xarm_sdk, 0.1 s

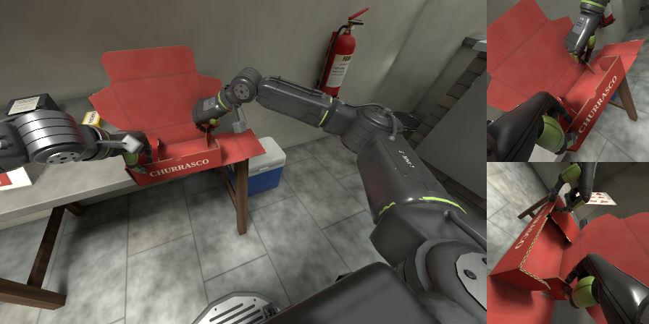R 603 -108 63, 43 -4 -90, 29 95 9, 0, tips 15 42 123, 17 53 124, 6 45 63, -10 43 56, -22 41 51. L 507 81 68, 9 -4 -100, -89 45 -10, 9, tips 16 -27 123, 16 -59 123, 6 -44 64, -10 -43 57, -21 -42 52. Base. Camera 95 -30 425, 65 -26 -72, -38 -93 0
right.set_servo_cartesian([603.0, -108.2, 63.4, 174.1, 25.1, 160.8])
right.set_gripper_position(0)
right.move_thumb(15.2, 41.8, 122.6)
right.move_index(16.6, 53.0, 124.1)
right.move_middle(6.5, 44.9, 62.7)
right.move_ring(-10.1, 43.3, 55.8)
right.move_little(-21.8, 41.5, 51.1)
left.set_servo_cartesian([506.6, 81.4, 68.5, -174.5, -0.1, -116.8])
left.set_gripper_position(83)
left.move_thumb(15.6, -27.5, 123.4)
left.move_index(16.3, -59.2, 123.5)
left.move_middle(6.4, -44.4, 64.1)
left.move_ring(-10.0, -42.6, 57.1)
left.move_little(-21.3, -41.6, 51.9)
base.move(0.0, 0.0, 0.0)

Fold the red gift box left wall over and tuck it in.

right.set_servo_cartesian([603.4, -108.8, 58.3, 174.5, 24.8, 161.0])
right.move_thumb(22.9, 67.8, 110.0)
right.move_index(24.5, 20.2, 102.2)
right.move_middle(6.4, 44.9, 62.6)
right.move_ring(-10.2, 43.6, 55.5)
right.move_little(-21.4, 41.5, 51.2)
left.set_servo_cartesian([507.4, 84.4, 67.5, -175.0, -0.1, -117.8])
left.set_gripper_position(163)
left.move_thumb(15.6, -20.5, 124.4)
left.move_index(15.4, -70.2, 125.5)
left.move_middle(6.4, -45.4, 67.1)
left.move_ring(-10.0, -40.6, 60.1)
left.move_little(-20.3, -40.6, 53.9)
